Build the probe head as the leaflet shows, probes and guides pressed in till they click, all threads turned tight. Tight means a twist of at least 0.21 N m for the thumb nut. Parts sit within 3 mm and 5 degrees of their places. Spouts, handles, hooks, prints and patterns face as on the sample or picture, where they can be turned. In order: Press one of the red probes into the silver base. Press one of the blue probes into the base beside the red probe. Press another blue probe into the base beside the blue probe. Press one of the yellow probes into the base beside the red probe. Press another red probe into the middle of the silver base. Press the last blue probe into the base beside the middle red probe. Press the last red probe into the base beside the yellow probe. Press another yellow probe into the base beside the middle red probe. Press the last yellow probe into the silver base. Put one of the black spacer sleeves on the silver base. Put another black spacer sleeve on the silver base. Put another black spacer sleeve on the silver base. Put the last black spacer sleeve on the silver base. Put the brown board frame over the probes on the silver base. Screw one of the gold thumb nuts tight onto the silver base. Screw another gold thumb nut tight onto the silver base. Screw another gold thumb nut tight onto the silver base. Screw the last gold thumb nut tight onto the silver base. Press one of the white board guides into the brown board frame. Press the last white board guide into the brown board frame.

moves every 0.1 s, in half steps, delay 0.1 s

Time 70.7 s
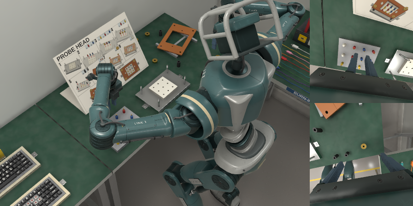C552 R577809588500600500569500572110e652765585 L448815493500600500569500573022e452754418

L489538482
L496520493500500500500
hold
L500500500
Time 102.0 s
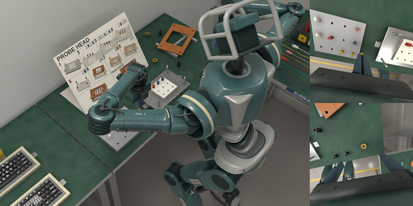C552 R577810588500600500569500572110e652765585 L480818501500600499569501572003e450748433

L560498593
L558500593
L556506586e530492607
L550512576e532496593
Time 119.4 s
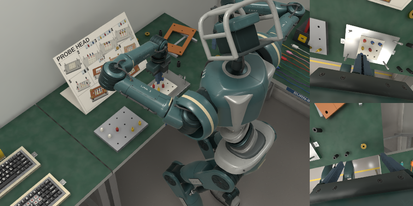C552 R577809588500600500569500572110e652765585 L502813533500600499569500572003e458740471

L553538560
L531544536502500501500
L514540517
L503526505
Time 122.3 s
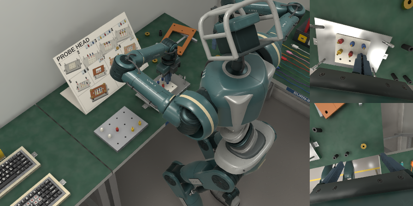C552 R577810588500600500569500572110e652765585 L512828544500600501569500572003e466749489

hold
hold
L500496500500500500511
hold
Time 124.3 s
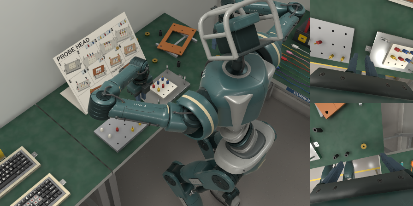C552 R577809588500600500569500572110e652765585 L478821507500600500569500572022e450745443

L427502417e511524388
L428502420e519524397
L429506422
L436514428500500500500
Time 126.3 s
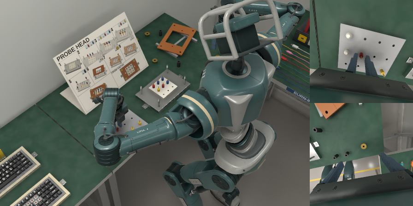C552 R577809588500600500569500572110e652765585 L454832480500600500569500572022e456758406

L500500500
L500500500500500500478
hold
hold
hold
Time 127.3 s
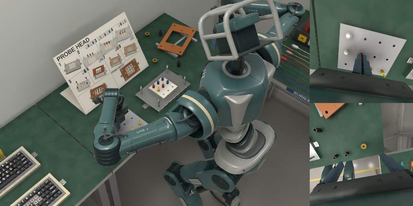C552 R577809588500600500569500572110e652765585 L454832480500600500569500572003e456758406

L530456526
L553460547
L570472565
L582486575
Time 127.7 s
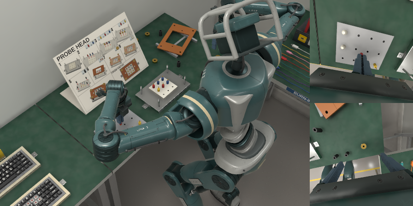C552 R577809588500600500569500572110e652765585 L459824485500600500569500572003e454755410

L589494579e479464613
L589496579
L587496578
L588496581
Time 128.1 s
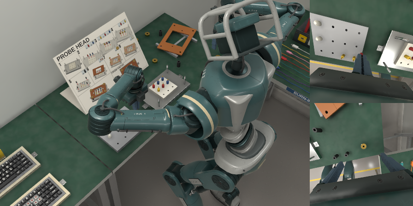C552 R577810588500600500569500572110e652765585 L477821500499600500569501572003e450748432

L586496580
L587496578500500500500e524484622
L582498573e531486612
L569502563e532494593
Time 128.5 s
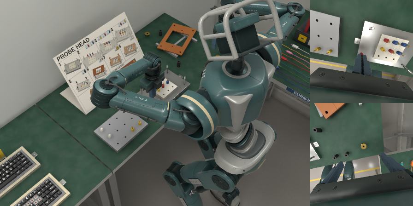C552 R577809588500600500569500572110e652765585 L495821517500600500569500572003e452745458

L546510541e525502562
L526512525
L510512509
L501508502
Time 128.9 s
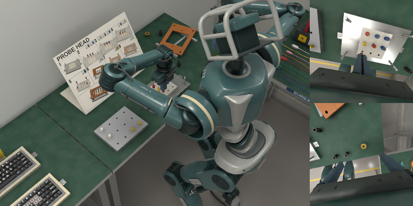C552 R577810588500600500569500572110e652765585 L506822526500600500569500572003e458744473

hold
hold
hold
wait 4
L500506500
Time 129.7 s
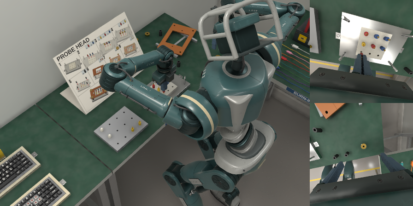C552 R577809588500600500569500572110e652765585 L506823527500600500569500572003e458745474

L500510500
L500514500
L500514500
L500518500
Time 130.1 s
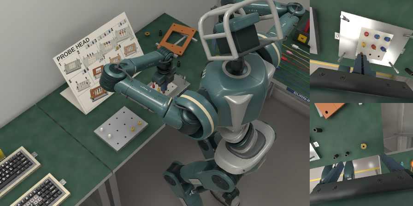C552 R577809588500600500569500572110e652765585 L506825527500600500569500572003e458746474

L500520500
L499522498
L499524498
L499528498
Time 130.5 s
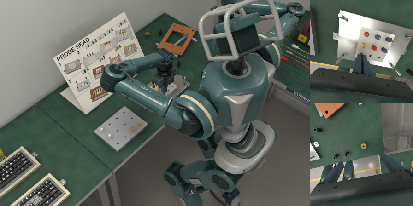C552 R578809588500600500569500572110e652765585 L506827527500600500569500572003e457747475

L499528498
L499526498
hold
L501518498
L501508498
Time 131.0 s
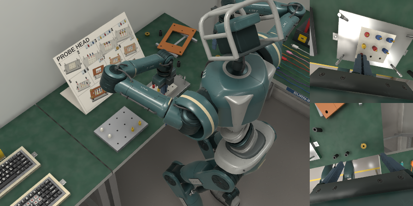C552 R578809587500600500569500572110e652765585 L506828527500600501569500572003e457748475

L500502500
L500498500
L500496500
hold
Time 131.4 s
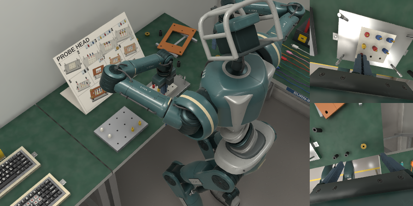C552 R577810588500600500569500572110e652765585 L506828527500600500569500572003e457748475

hold
L500496500500500500511
hold
hold
hold
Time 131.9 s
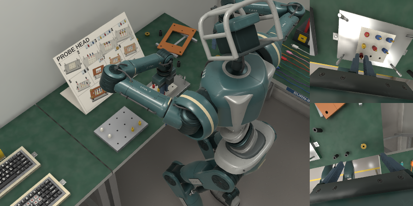C552 R577809588500600500569500572110e652765585 L506828527500600500569500572014e457748475

L500494500
L501480498
L493468489
L480460475
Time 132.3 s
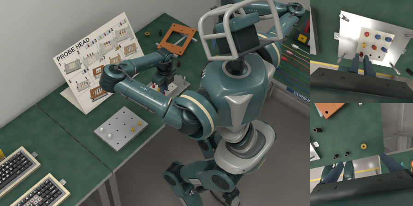C552 R577809588500600500569500572110e652765585 L506825526500600500569500572014e457747474

L466464454500500500508
L449474433e473484408
L441488419e472494391
L434496413e476506380
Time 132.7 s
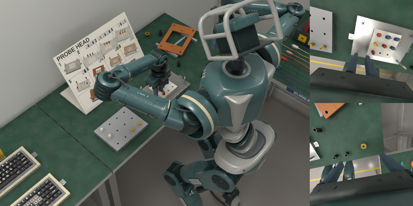C552 R577810588500600500569500572110e652765585 L498819516500600500569500572022e453743462

L435500411e483514376
L436500414e494518375
L436502414e505524372
L434504413e515532369
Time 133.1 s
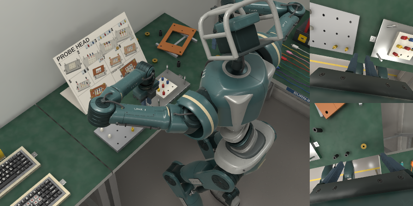C552 R577810588500600500569500572110e652765585 L485818498500600500569500572022e450746436

L441512419e523538384
L446526429e525542403
L460536446e521536429
L476538470e512522462
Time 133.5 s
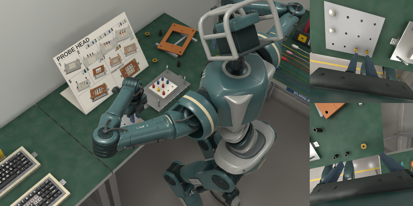C552 R577809588500600500569500572110e652765585 L473822482500600500569500572022e454753411

L491528489
L497514497
hold
hold
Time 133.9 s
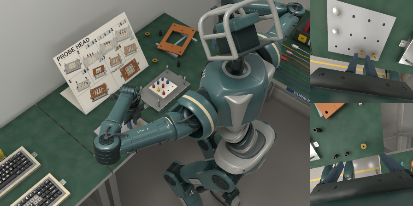C552 R577809588500600500569500572110e652765585 L471827479500600500569500572022e456757407

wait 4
L500512500
L500522500
L500528500
L500524500
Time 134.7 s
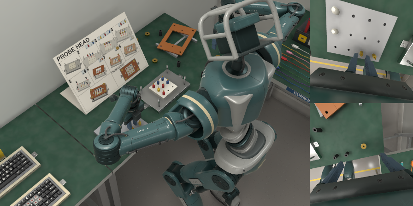C552 R577809588500600500569500572110e652765585 L471829479499600500569500572022e456757407

L500516500
hold
hold
L500498500500500500478
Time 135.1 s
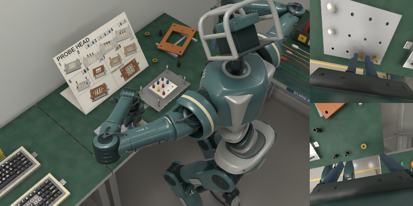C552 R577809588500600500569500572110e652765585 L471832479500600500569500572022e455758408

hold
L500500500
hold
hold
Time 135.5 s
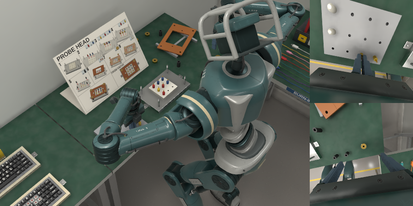C552 R577809588500600500569500572110e652765585 L471832479500600500569500572004e455758408

hold
L500498500
L500486500
L500470500
L505450506
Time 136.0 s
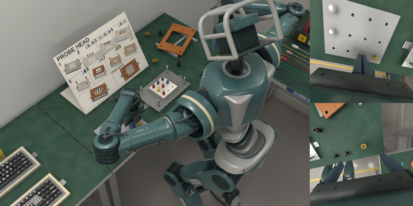C552 R577810588500600500569500572110e652765585 L471830479499600500569500572003e455758408

L511434514
L527426535e488458538
L543432557e481444571
L559456576e475444603
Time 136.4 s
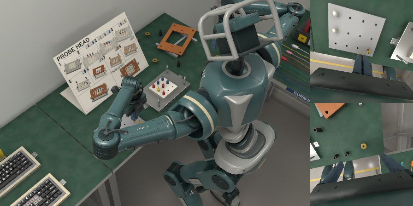C552 R577809588500600500569500572110e652765585 L474817484499600500569501572003e455753410

L564480584e481452620
L569494590e488460630
L570500592e499468634
L570502592e511476631
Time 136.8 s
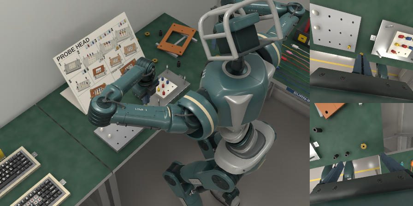C552 R577809588500600500569500572110e652765585 L488812501499600499569501572003e451742434

L568502592e521482625
L568502592e528492621
L567506589e535498613
L562524579e536508601
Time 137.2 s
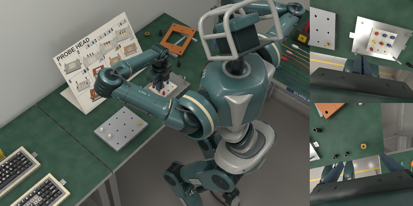C552 R577809588500600500569500572110e652765585 L502813520500600499569501572003e455738461

L553538568
L533544543
L515540521
L503528505
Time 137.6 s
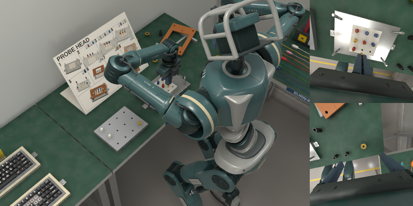C552 R577810588500600500569500572110e652765585 L512820532500600499569500572003e462741480

L499518502
hold
L498502499
hold
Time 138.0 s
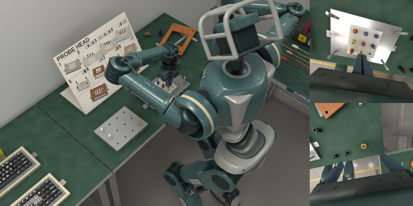C552 R577810588500600500569500572110e652765585 L512823532500600500569500572003e462744481

hold
L500500500
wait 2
L500504500
L500510500
L500514500
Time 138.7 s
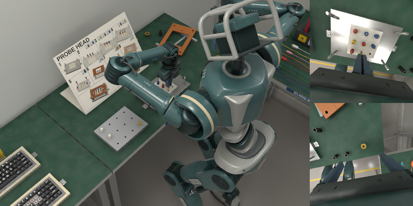C552 R577809588500600500569500572110e652765585 L512824532500600500569500572003e462744481

L500514500
L500518500
L500520500
L500522500
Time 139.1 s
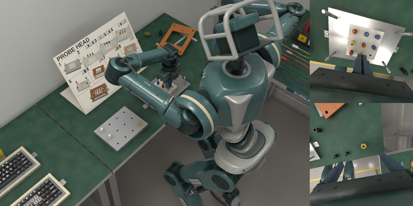C552 R577809588500600500569500572110e652765585 L512827532500600500569500572003e462746482

L498526499
L499530498
L499530498
L499526498
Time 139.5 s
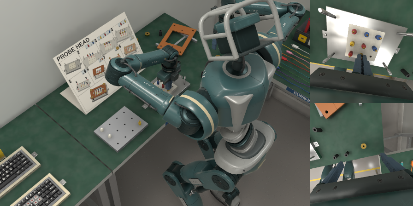C552 R577809587500600500569500572110e652765585 L512828532500600501569500572003e462747482

hold
L499518498
L499508498
L499502498
L501498498
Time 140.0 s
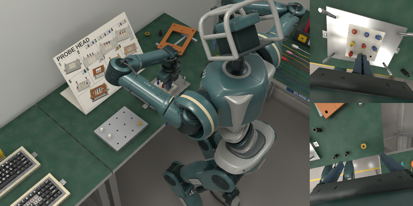C552 R578810588500600500569500572110e652765585 L512828532500600500569500572003e462747482

L501496498
hold
hold
L500496500500500500511
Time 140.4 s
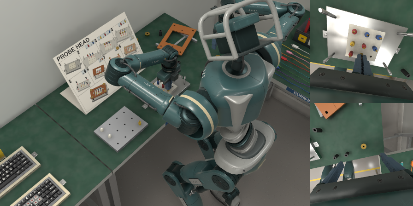C552 R577809588500600500569500572110e652765585 L512828532500600500569500572003e462747482

hold
hold
hold
L500494500
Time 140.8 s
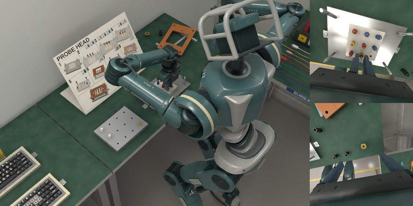C552 R577809588500600500569500572110e652765585 L512828532500600500569500572014e462747482

L500482500
L494468492e498476485
L484460478
L469464457500500500508
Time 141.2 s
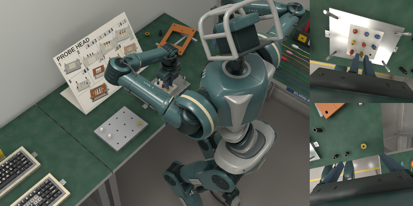C552 R577810588500600500569500572110e652765585 L511824532500600500569500572014e462744481

L453474436
L442486422
L439496417e467498396
L438500414e471504389
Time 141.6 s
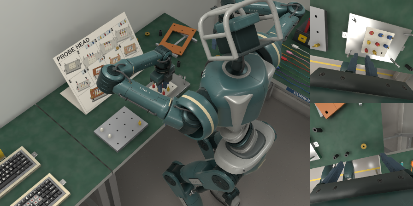C552 R577809588500600500569500572110e652765585 L503819520500600501569500572022e455741465

L439500417e480506387
L437502416
L437506416
L442514422
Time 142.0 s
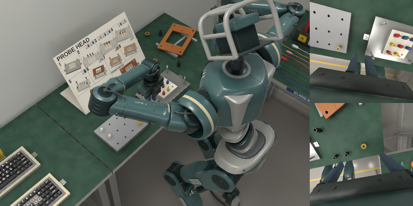C552 R577809588500600500569500572110e652765585 L490819503500600501569500572022e451743441

L448528430
L463536449
L481536471
L493526489
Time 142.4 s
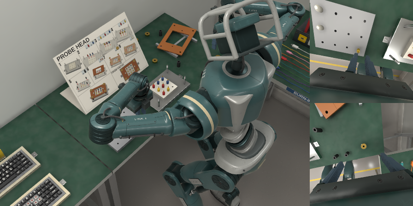C552 R577809588500600500569500572110e652765585 L479823488500600501569500572022e452750420

hold
hold
hold
hold
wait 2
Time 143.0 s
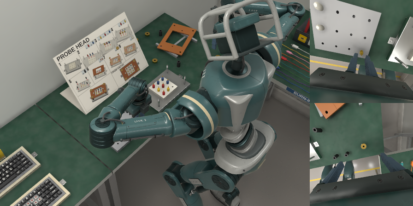C552 R577809588500600500569500572110e652765585 L478827487500600500569500572022e452752419

hold
L500512500
L500522500e498500508
L500528500
L500524500
L500516500
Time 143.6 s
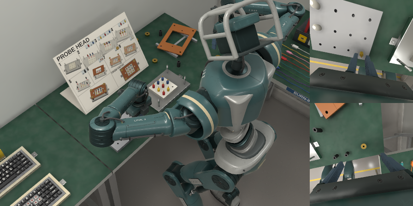C552 R577809588500600500569500572110e652765585 L478830487500600500569500572022e451752421

hold
hold
L501500498500500500478
hold
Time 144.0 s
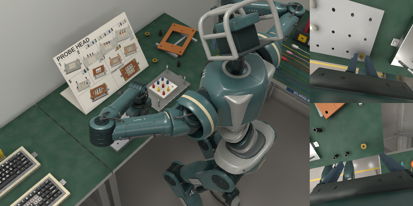C552 R577809588500600500569500572110e652765585 L478832487500600500569500572022e451753421

L500500500
hold
hold
hold
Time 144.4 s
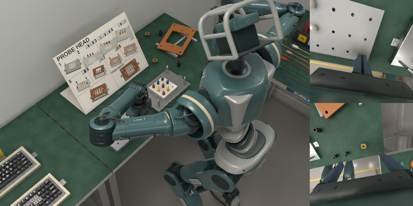C552 R577809588500600500569500572110e652765585 L478832487500600500569500572003e451753421

L500498500
L500486500
L502470501
L503446503
L507430511
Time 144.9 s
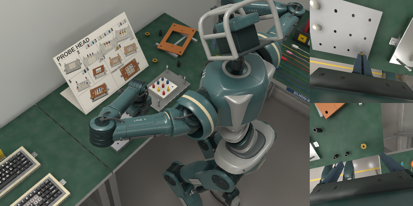C552 R577809588500600500569500572110e652765585 L479828487500600500569500572003e451752420

L520420529
L537422551e499444560
L552444570e500442596
L564470584e502454620
